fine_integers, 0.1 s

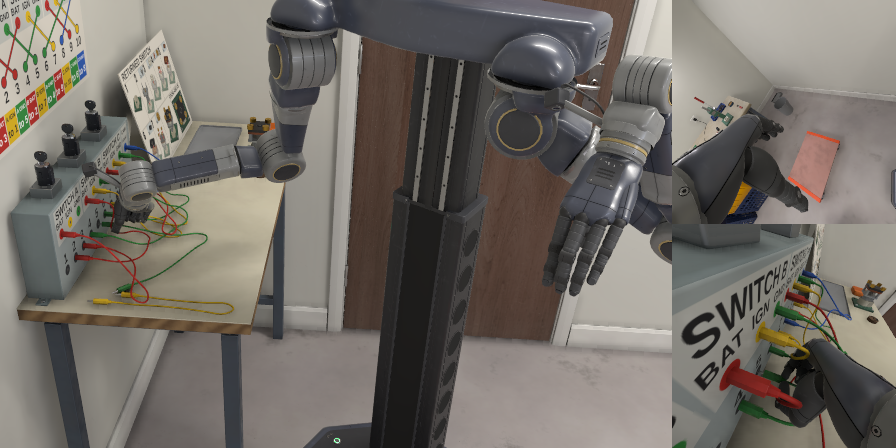R 197 -639 39, 22 -34 -91, -84 -54 0, 0, tips 16 36 106, 19 53 108, 6 44 64, -10 42 57, -21 41 52. L 265 367 406, 0 0 -100, -100 0 0, 96, tips 15 12 123, 21 -106 124, 4 -106 125, -13 -107 122, -28 -104 102. Base. Camera 1074 550 885, -72 -48 -50, -58 81 5
19746,-63902,3905,25422,-13861,5393,0,1598,3625,10622,1880,5331,10849,649,4439,6438,-1021,4237,5735,-2143,4125,5200,26471,36716,40581,22199,-22201,1,9600,1502,1200,12308,2111,-10567,12423,399,-10621,12530,-1255,-10690,12154,-2816,-10437,10222,0,0,0

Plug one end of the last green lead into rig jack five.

19905,-64038,4029,25433,-13802,5426,0,1812,4265,10335,2000,4676,10450,647,4535,6317,-1027,4266,5666,-2121,4176,5146,26475,36707,40577,22200,-22208,-1,9600,1502,1201,12308,2111,-10567,12423,399,-10621,12530,-1255,-10690,12154,-2816,-10437,10222,17,-21,3
